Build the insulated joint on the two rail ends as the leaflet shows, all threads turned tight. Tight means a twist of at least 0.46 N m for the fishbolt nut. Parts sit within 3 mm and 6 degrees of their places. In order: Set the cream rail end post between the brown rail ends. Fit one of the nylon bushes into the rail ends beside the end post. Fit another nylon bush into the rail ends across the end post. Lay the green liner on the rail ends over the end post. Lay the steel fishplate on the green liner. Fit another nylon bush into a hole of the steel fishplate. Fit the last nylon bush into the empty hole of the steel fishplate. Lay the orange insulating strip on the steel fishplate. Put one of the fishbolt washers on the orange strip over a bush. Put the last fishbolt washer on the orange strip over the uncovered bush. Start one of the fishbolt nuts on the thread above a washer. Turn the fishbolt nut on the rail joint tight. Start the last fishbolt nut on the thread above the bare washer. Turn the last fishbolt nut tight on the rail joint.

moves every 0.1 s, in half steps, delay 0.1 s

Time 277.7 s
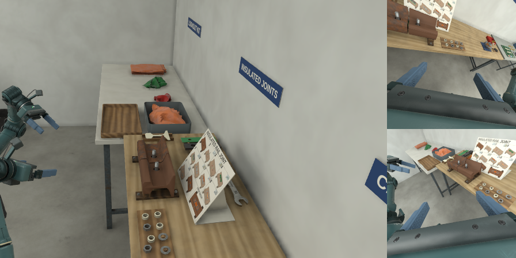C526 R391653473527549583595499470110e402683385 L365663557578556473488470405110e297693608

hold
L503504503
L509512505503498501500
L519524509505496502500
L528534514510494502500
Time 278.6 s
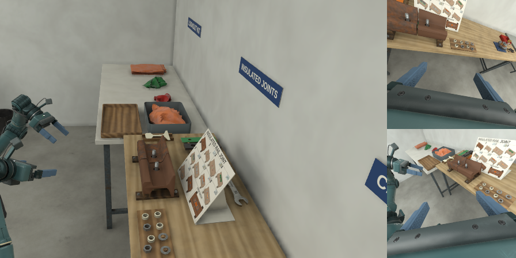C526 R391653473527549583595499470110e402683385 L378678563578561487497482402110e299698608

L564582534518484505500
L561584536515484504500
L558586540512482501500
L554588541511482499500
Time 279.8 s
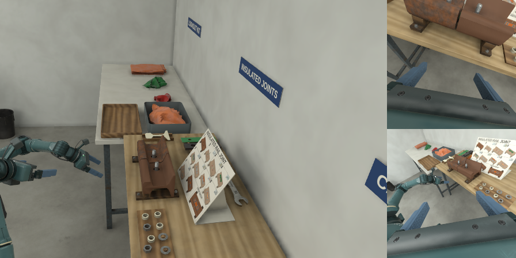C526 R391653473527549583595499470110e402683385 L409734590572563530538500408110e305718606

L518538520502490499500
L513526514502494499500
L506514508
L501506502
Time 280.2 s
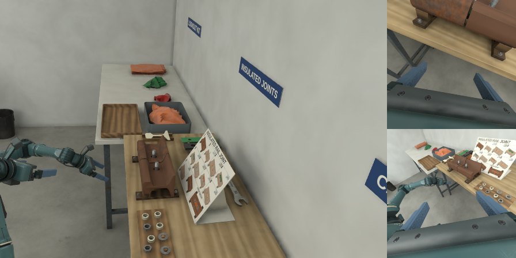C526 R391653473527549583595499470110e402683385 L412740593571562534543500410110e306721605

hold
hold
L498500501500498500500
L486500504497496503500
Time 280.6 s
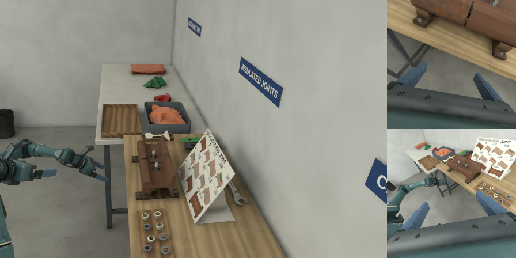C526 R391653473527549583595499470110e402683385 L411740593570562534543500410110e306721605

L470502507493496508500
L444502512489492514500
L422504516485490520500
L408504516482488524500
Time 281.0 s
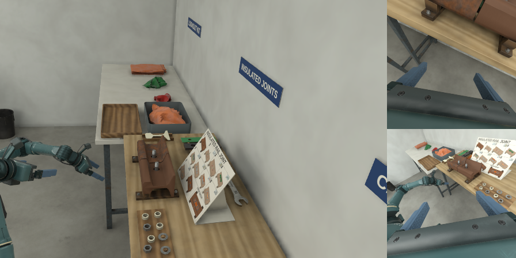C526 R391653473527549583595499470110e402683385 L400741595562571532548498412110e299718607

L401506514481486526460
L400506513479486527460
L398506512479486527460
L396504508481486526460
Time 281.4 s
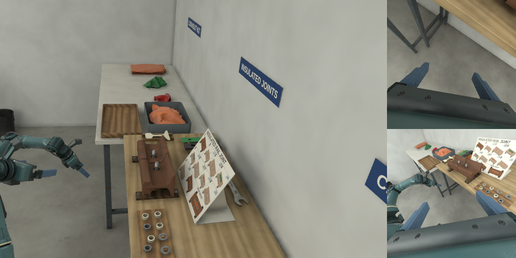C526 R391653473527549583595499470110e402683385 L379742598544586526558495419092e286712608

L395506506479486527460
L394504504479486527460
L393504503480486529460
L394504500481486526460
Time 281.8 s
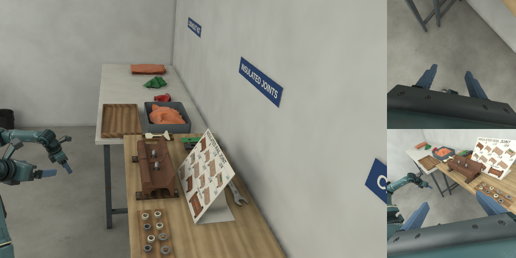C526 R391653473527549583595499470110e402683385 L356742599524596517567496426056e271706606

L395504497481486526467
L399502496481488526500
L408500496482488524500
L430500497486490517500
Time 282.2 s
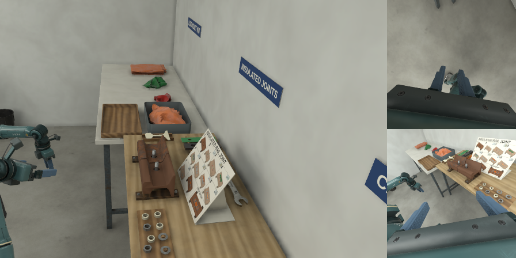C526 R391653473527549583595499470110e402683385 L334743598506600504575499433023e257699600

L454500497491494513500
L478500499
hold
hold
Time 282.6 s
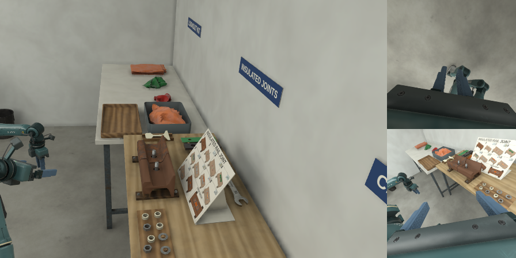C526 R391653473527549583595499470110e402683385 L328743597500600500576500435023e254697598

hold
R500496500 L500498500
R500488500e500488500 L500488500e503494501
R500476500e499474498 L500474500e503480501
R500462500e499462498 L500462500e503466501
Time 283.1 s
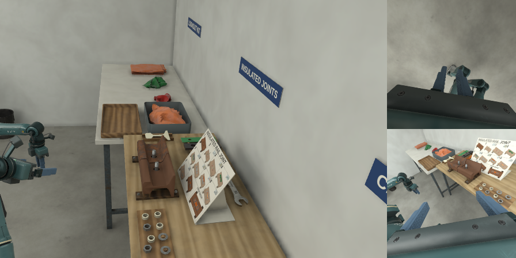C526 R391650473527549583595499470110e402680385 L328740597500600500576500435023e254696598

R500452500e502454504 L500454500e503460501
R500450500e502452505 L502450499e503458501
R500452500e501454502 L500452500e503456501
R500454500e500456500 L500454500e500456500
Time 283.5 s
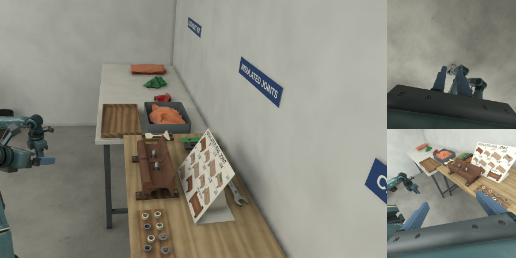C526 R391640473527549583595499470110e402670386 L328729597500600500576500435023e254687598

R500460500e499460498 L500460500e500458500
R500462500e499462498 L500462500e500460500
R502462499e500462500 L500462500e500462500
R500460500e500462500 L500460500e500460500
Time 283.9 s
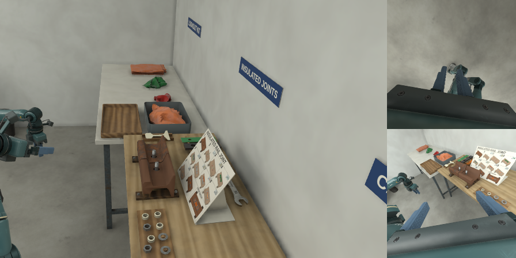C526 R391631473527549583595499470110e402661386 L328720597500600500576500435023e254678598

R500466500e500464500 L500464500e500462500
R500466500e499464498 L500466500e500462500
R500462500e500462500 L500462500e500462500
R500462500e500462500 L500462500e500462500
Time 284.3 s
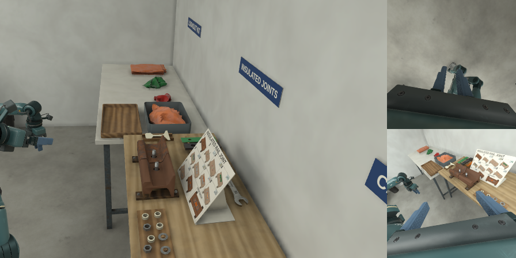C526 R391623473527549583595499470110e402653386 L328712597500600500576500435023e254669598

R500466500e499464498 L500466500e500462500
R500474500e498470492 L500476500e499460498
R500486500 L500488500e497476499
L500496500e497492499
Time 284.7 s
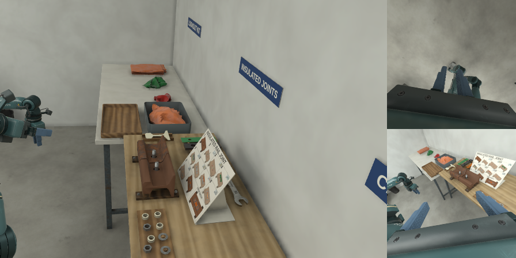C526 R391617473527549583595499470110e402647385 L328707597500600500576500435023e254662598

hold
hold
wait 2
B500501500
B501503498
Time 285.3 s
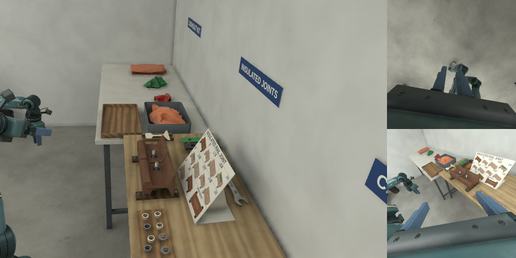C526 R391617473527549583595499470110e402647385 L328707597500600500576500435023e254662598

B503505497
B504507495
B505510494
R500500500 B506513492
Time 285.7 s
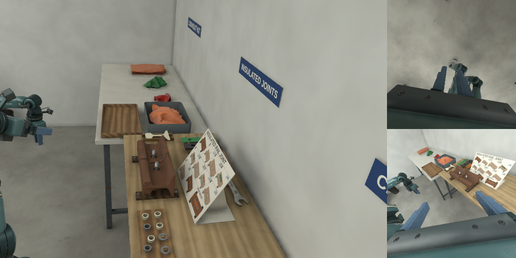C526 R391617474528549583595499469110e401647387 L330707600500600500576500435023e256662602

B507515490
B508517489
B509519488
B510521487
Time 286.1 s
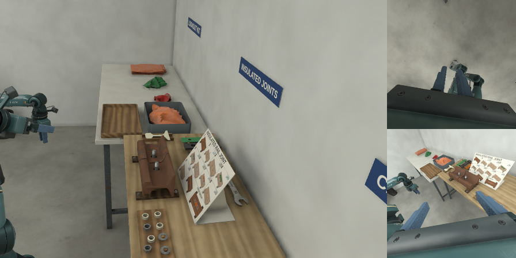C526 R391617479530549582594499466110e398647392 L333706607500600500574500432023e260662612

B511523485
B512525484
B513527483
B514529482
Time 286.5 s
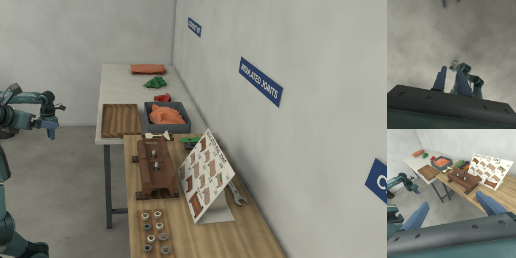C526 R392617487534549580592499461110e394647400 L340706617500600500570500429023e267662626

B515531480
B515532479
B516533479
B517535478
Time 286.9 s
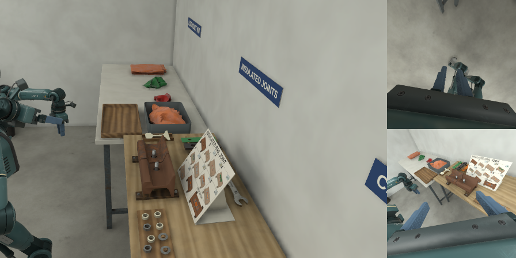C526 R393617497539549578590499456110e390647410 L349707629500600500566500425023e277662643

B518536477
B518537477
B518537476
B519538475
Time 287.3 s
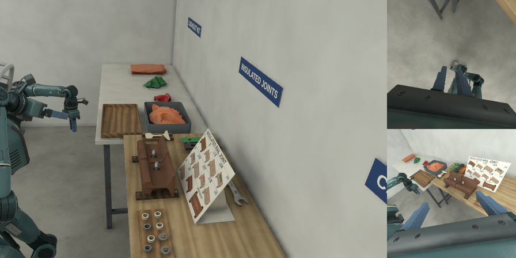C526 R395617508544549575587499450110e386647422 L360707644500600500561500420023e290662663

B519539475
B519540475
B519540475
B520540475
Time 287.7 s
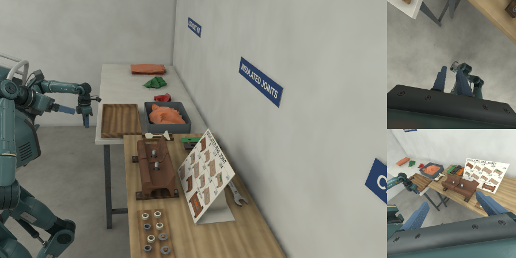C526 R398617520550549572582499443110e383647435 L374707658500600500554500416023e305662682

B520539475
B520539474
B519539475
B519539475
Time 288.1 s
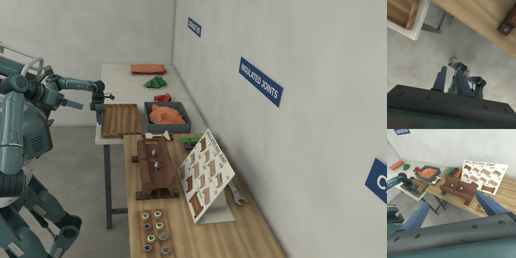C526 R402617532555549568578499437110e380647448 L389707671500600500548500412023e322662701

B518538476
B518538476
B518537477
B518535477
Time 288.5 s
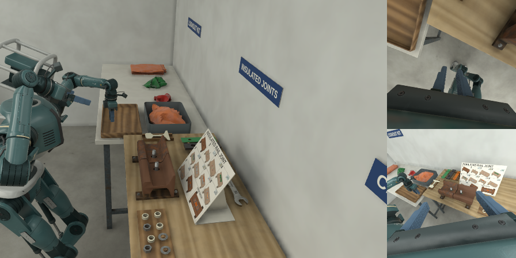C526 R407617543560549563573499432110e379647461 L404706683500600500541500409023e339662717

B517534478
B516533479
B515532480
B514530481
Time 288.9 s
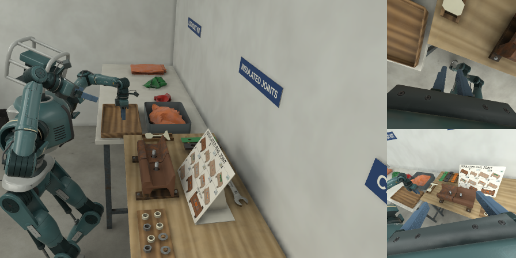C526 R412617553564549559568499427110e378647472 L418707692500600500535500406023e355662731

B514529482
B513527483
B512525484
B511523485
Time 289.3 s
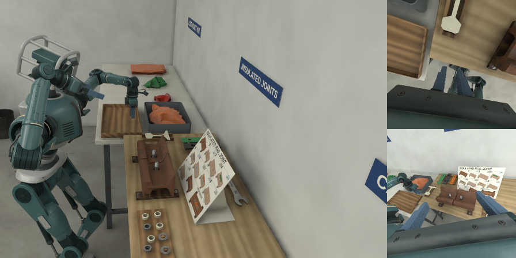C526 R416617560567549556564499423110e379647482 L430707700500600500530500405023e369662741

B510521487
B509518488
B508516490
B507514491
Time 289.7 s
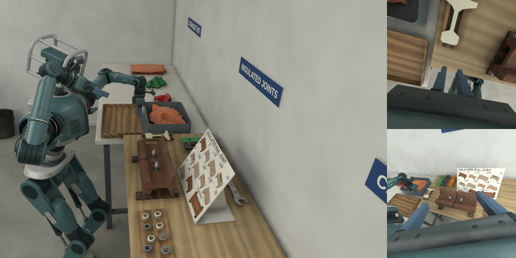C526 R420617566569549553561499421110e379647488 L439707704500600500526500403023e379662748

B505512492
B504510494
B503507496
B502504497
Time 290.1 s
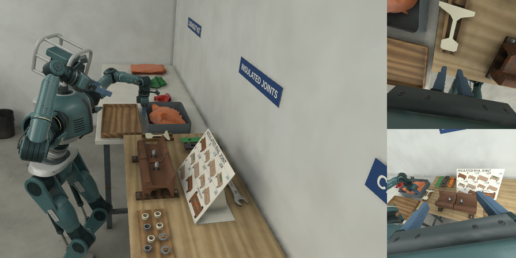C526 R422617569570549552559499420110e379647491 L444707707500600500524500403023e384662751

B501502498
hold
hold
R502506499502502504500 L512510501
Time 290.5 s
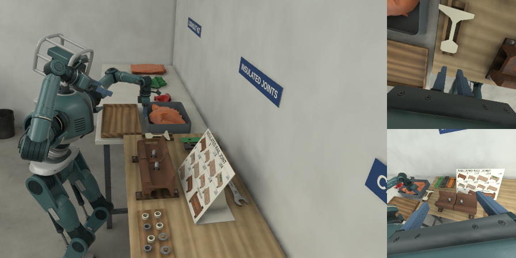C526 R422617569570549551559499419110e379647492 L445707707500600500524500403023e385662751

R504514500503504507500 L526522504
R515528509508506512500 L544540509500502500500
R526540519511508519460 L559554515
R533548529513510525460 L567564522
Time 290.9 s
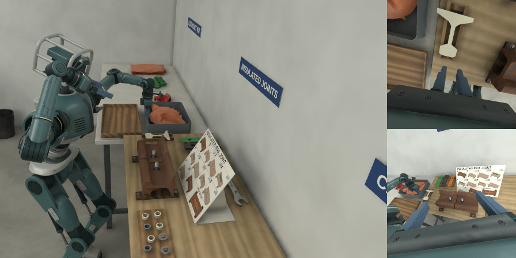C526 R424621570569552551556507417109e380648492 L452713708500600500523500403023e391665750

R536552536514510526460 L568566528
R535552537514510526460 L554562526
R535552537514510526460 L539556517
R532550536515510524460 L522544510499500498500
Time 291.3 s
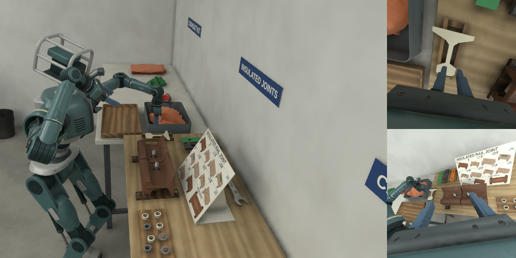C526 R432633578562559552546526415073e387650494 L464727714500600500523500403023e399669749

R529546535513510523460 L510532502
R521534528510508517464 L503518501
R515520518508504512500 L500508500
R506510508
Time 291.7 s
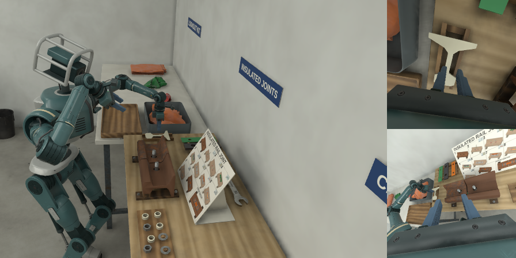C526 R437641584556564553536540415037e392651497 L466733715500600500523500403023e400670748

hold
L500500500
hold
R499500498500502500500
hold
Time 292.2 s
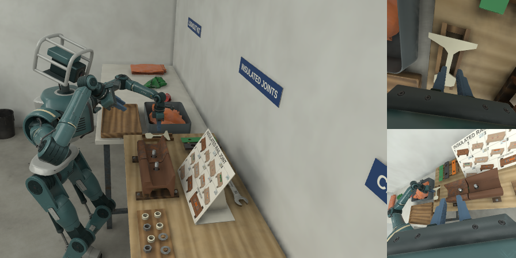C526 R438642585555564554535541416024e393652497 L466733714501600500523500403023e400670748

hold
L501506502
L502516504
L502528508501498502500
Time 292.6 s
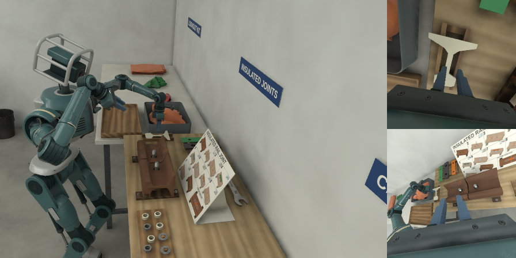C526 R438642585555564553534541415024e392652497 L466734715501600500523500403023e400671748

L502536510
L503538507
L502534505
L502526504
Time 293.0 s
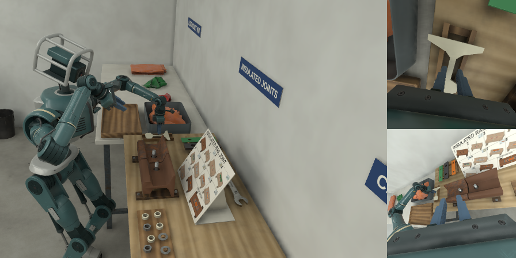C526 R438642585555564553534541415024e392652497 L467741716500600500523501403023e401672748

L499520503
L500514500
L500508500
L500504500
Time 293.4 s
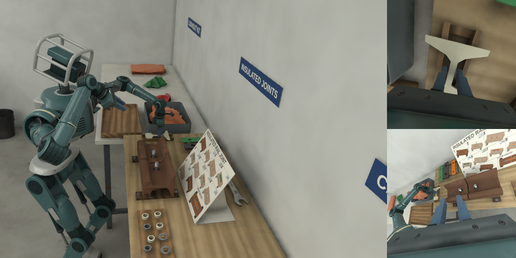C526 R438642585555564553534541415024e392652497 L467745717500600500523500403023e401673748

hold
L500500500500500500483
hold
hold
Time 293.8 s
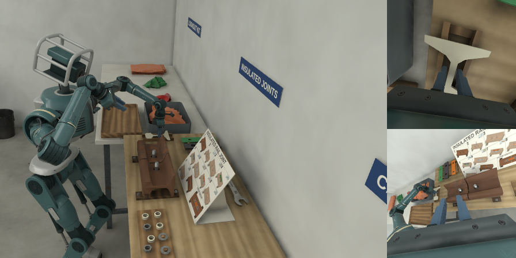C526 R438642585555564553534541415024e392652497 L467745717500600501523501403015e401673748

hold
hold
hold
L500494500
L500484500
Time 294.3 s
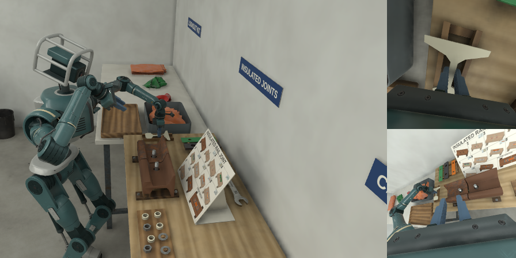C526 R438642585555564553534541415024e392652497 L467745717500600501523501403013e401673748

L500466500
L500446500
L500422500
L499406498
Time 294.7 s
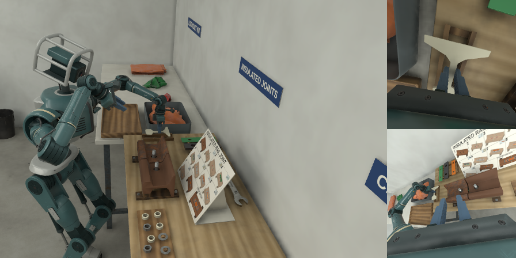C526 R438642585555564553534541415024e392652497 L467734717500600500523500403013e400670748

L499402489497500499500
L498408477493500499500
L498424448488498497500
L499440421480498494500
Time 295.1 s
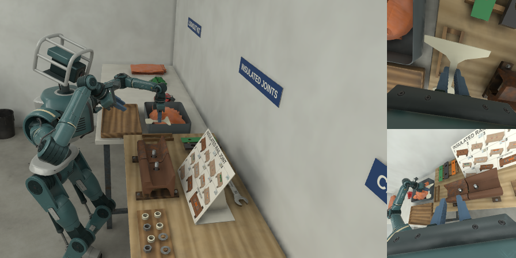C526 R438642585555564553534541415024e392652497 L467714711502600495524495403013e400669748

L500454403474498492500
L500460394472496491500
L500460390470496492500
L500458390470498492500e527502492
